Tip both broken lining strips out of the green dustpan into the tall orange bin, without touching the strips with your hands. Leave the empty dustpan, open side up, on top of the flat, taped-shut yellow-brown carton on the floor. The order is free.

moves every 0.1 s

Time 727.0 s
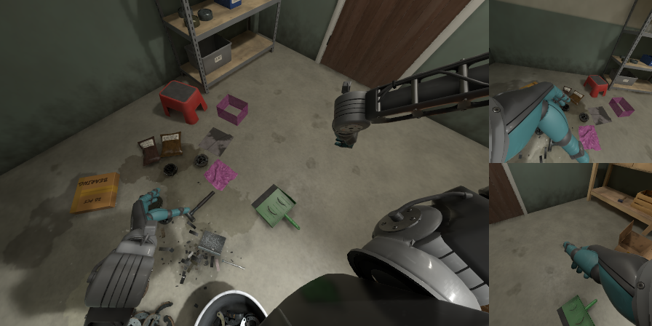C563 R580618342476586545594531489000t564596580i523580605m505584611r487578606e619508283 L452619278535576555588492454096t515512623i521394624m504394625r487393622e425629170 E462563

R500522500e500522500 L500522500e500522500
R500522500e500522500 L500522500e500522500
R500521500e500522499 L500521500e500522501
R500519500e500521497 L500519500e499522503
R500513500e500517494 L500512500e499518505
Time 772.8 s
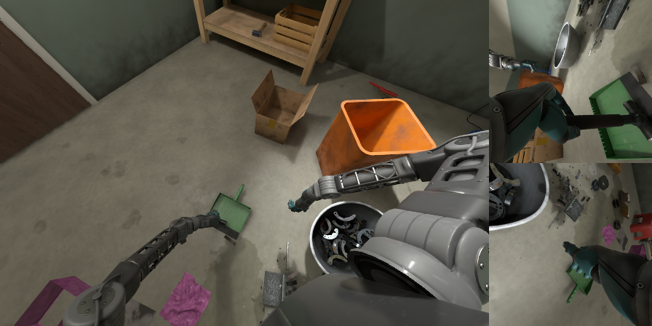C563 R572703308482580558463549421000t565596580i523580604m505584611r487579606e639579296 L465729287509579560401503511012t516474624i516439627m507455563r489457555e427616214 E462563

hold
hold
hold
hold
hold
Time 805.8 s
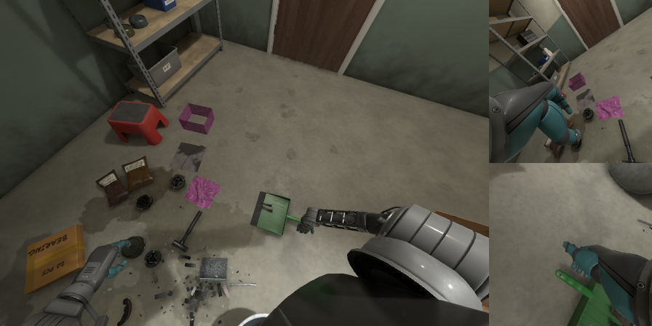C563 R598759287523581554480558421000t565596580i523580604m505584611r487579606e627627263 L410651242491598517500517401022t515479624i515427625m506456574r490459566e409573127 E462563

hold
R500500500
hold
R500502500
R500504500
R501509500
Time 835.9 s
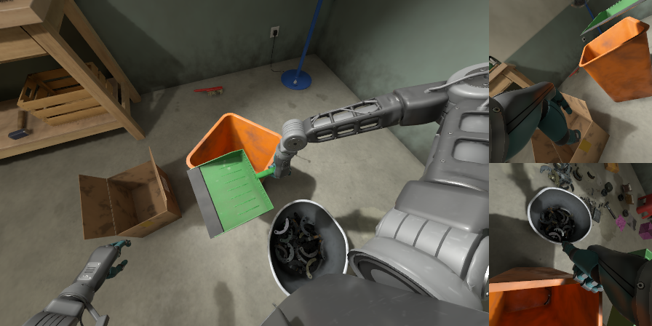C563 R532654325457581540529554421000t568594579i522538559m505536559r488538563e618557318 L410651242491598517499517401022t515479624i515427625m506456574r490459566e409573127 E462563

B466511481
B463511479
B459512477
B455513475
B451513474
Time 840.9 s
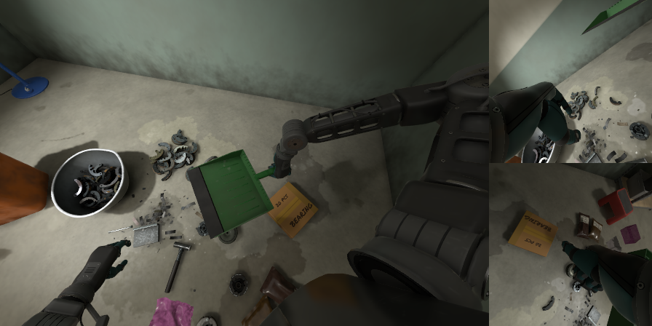C563 R532654325457581540529554421000t568594579i522538559m505536559r488538563e619557316 L410651242491598517500517401022t515479624i515427625m506456574r490459566e409573127 E462563

hold
hold
hold
hold
hold
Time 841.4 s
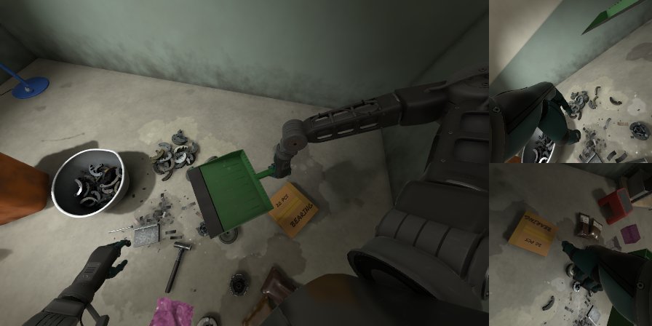C563 R532654325457581540529554421000t568594579i522538559m505536559r488538563e619557316 L410651242491598517500517401022t515479624i515427625m506456574r490459566e409573127 E462563

hold
hold
hold
R504504498499501501500
R509509495499503501500
R517517490499506500500
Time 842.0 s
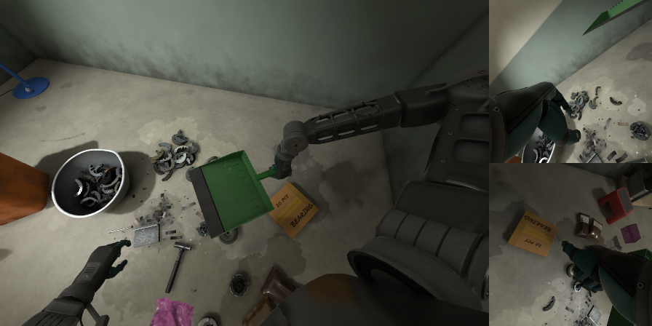C563 R534656324458581540528554420000t568594579i522538559m505536559r488538563e620558315 L410651242491598517500517401022t515479624i515427625m506456574r490459566e409573127 E462563

R523524485498508499500
R529532481498510499500
R533537480498511499500
R536539479499512499500
R536540479499512498500
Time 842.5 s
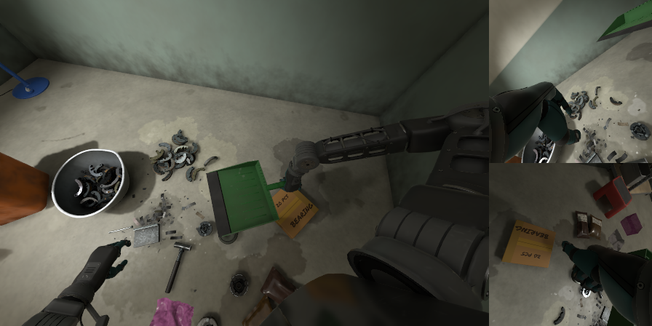C563 R549672316468583545516552416000t568594579i522538559m505536559r488538563e633573305 L410651242491598517500517401022t515479624i515427625m506456574r490459566e409573127 E462563

R535540478498513498500
R534540479498513498500
R534539480499513499500
R535539481499512499500
R536540479498512498500
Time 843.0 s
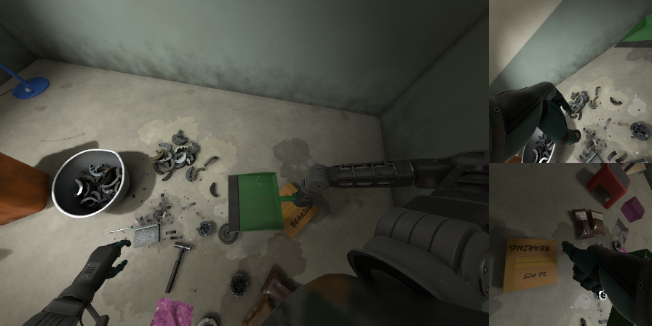C563 R568692306483585549499550413000t568594579i522538559m505536559r488538563e643586287 L410651242491598517499517401022t515479624i515427625m506456574r490459566e409573127 E462563

R536540479498512498500e507511477
R535540479499513499500e505510480
R535540480499513499500e505511478
R536540480499512499500e504515474
R536539480499512499500e503516472
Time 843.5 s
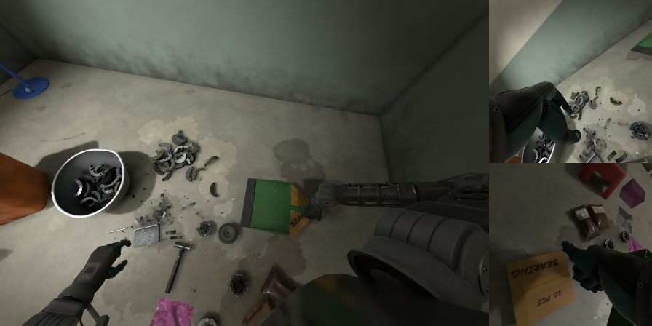C563 R587713295498587550483549414000t568594579i522538559m505536559r488538563e646593275 L410651242491598517500517401022t515479624i515427625m506456574r490459566e409573127 E462563

R536539479499512499500e501517472
R535539480499512498500e499518474
R535540480499512498500e497519476
R534541481499513499500e494520478
R533542482498514499500e491523479
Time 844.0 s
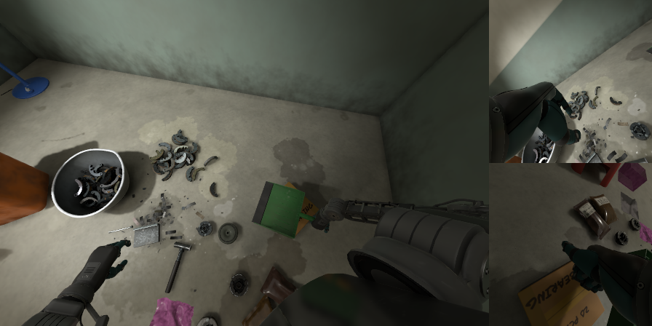C563 R606733285513587547468548419000t568594579i522538559m505536559r488538563e646603261 L410651242491598517500517401022t515479624i515427625m506456574r490459566e409573127 E462563

R530544483498515498500e487528482
R527547485498516497500e482533486
R524549487498518497500e477535489
R521549489497518498500e472537493
R519547491497517498500e468537496
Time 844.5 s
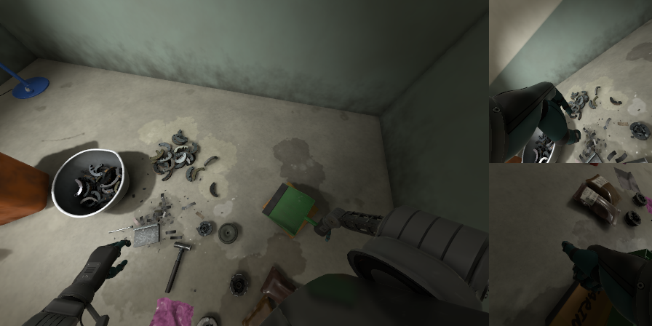C563 R621757277531588537449548429000t568594579i522538559m505536559r489538563e635620254 L410651242491598517500517401022t515479624i515427625m506456574r490459566e409573127 E462563

R516540492498514498500e469532499
R512533494499511499500e470527501
R508524497500506500500e476520502
R504517499500503500500
R501512500
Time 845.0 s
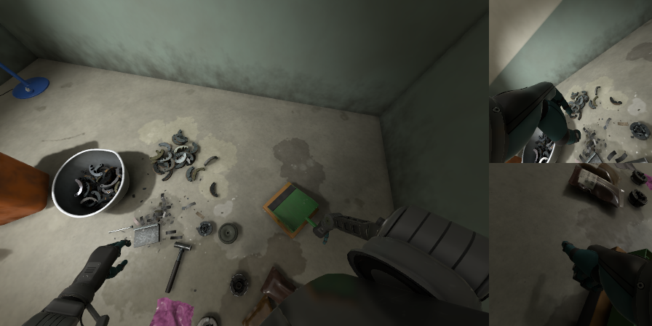C563 R626773274539587528440548436000t568594579i522538559m505536559r489538563e621634255 L410651242491598517500517401022t515479624i515427625m506456574r490459566e409573127 E462563

R499509500
R500506500501500501500r500501496
R500503500
R500501500501500500500
R500500500
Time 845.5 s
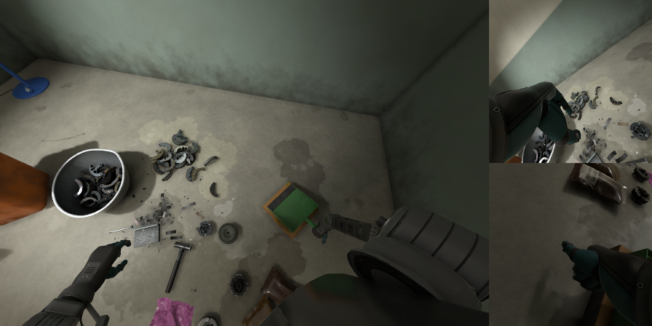C563 R626776274539587529439548437000t568594579i522538559m505536559r489537562e617636255 L410651242491598517500517401022t515479624i515427625m506456574r490459566e409573127 E462563

hold
hold
Rt499501501i500501501m500502501r500501501
Ri499507521m500507524r500507521
Rt497502500i500527540m500528545r499527537
Rt497502500i501541539m500546545r498536536
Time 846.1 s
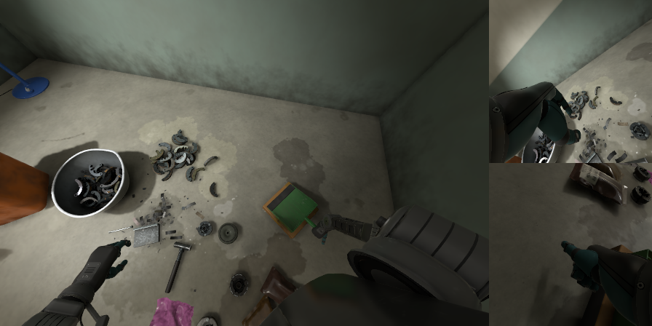C563 R626776274539587529440549437000t567594580i522545582m505543585r489545584e617636255 L410651242491598517500517401022t515479624i515427625m506456574r490459566e409573127 E462563

Ri501532522m500537526
Rt498501500i501519507m500523508r499514507
Rt497501500m500509501r500508502
Rt497501500
hold
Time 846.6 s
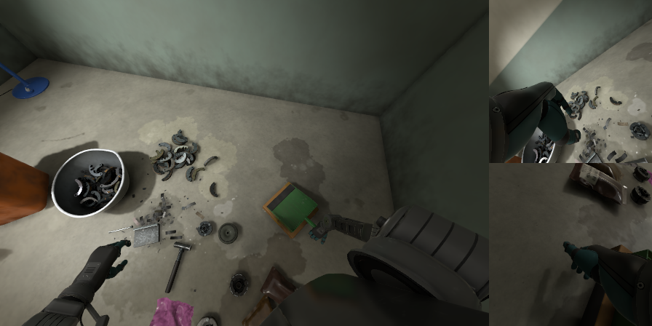C563 R626776274539587530439548437000t564596580i523580605m505584611r487577605e617636255 L410651242491598517500517401022t515479624i515427625m506456574r490459566e409573127 E462563

hold
R500501500
R499501499
R496500496
R493500493
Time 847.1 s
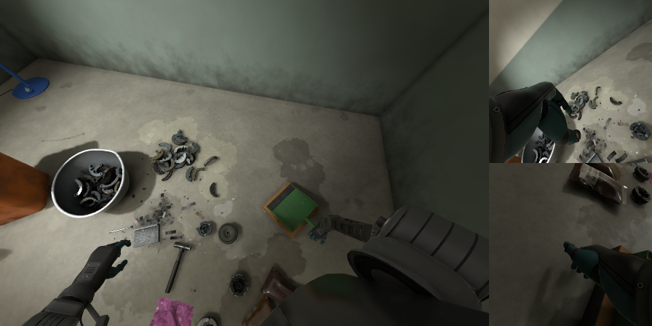C563 R625776273539587530439548437000t564596580i523580605m505584611r487578605e617636255 L410651242491598517500517401022t515479624i515427625m506456574r490459566e409573127 E462563

R491500490
R490500489
R489499488t501500500
R489498488
R491493488
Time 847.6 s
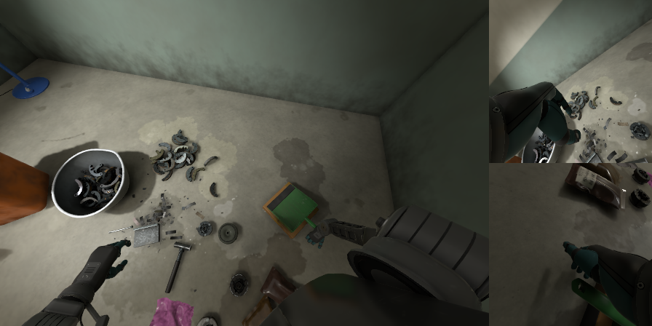C563 R620776268539587530439549437000t565596580i523580605m505584611r487578605e619635252 L410651242491598517500517401022t515479624i515427625m506456574r490459566e409573127 E462563

R495487490
R498479492
R501472493500500499500
R502467493
R503465494
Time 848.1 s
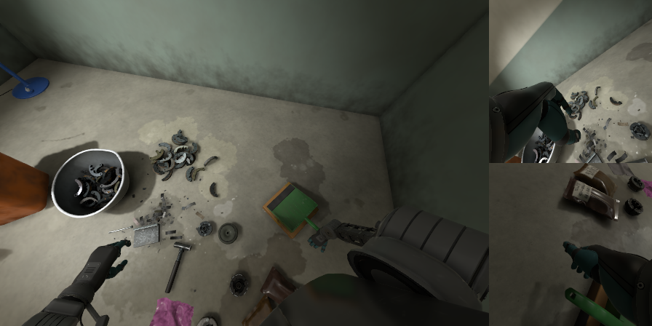C563 R620763263540587529440549437000t565596580i523580605m505585611r487578605e630626247 L410651242491598517499517401022t515479624i515427625m506456574r490459566e409573127 E462563

R504463494
R504459494e527466490
R505454494e527462490
R506450493e526457490
R506453493
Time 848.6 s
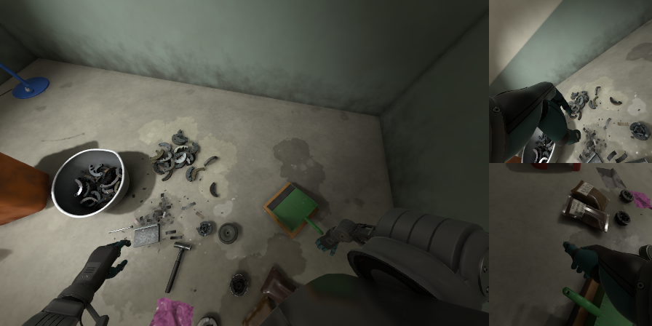C563 R622741260540587529439549437000t565596580i523580605m505584611r487578605e644608243 L410651242491598517500517401022t515479624i515427625m506456574r490459566e409573127 E462563

R505463495e519463514
R503472497501500500500e516465552
R503476498e509468574
R503479498500500500500e501474567
R503485497e497483545
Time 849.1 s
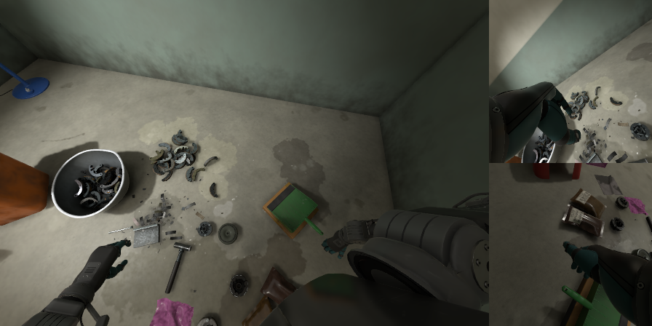C563 R624727259539587531440549437000t565596580i523580605m505585611r487578605e650591265 L410651242491598517500517401022t515479624i515427625m506456574r490459566e409573126 E462563

R502492496499501500500
hold
R500500498
hold
hold
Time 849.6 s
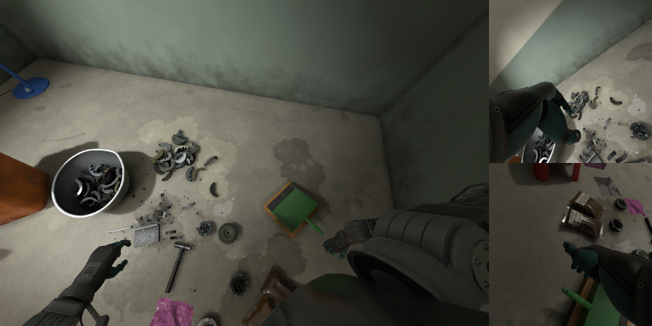C563 R624726258539587530439549437000t565596580i523580605m505585611r487578605e649589271 L410651242491598517500517401022t515479624i515427625m506456574r490459566e409573127 E462563

hold
hold
hold
hold
hold
hold
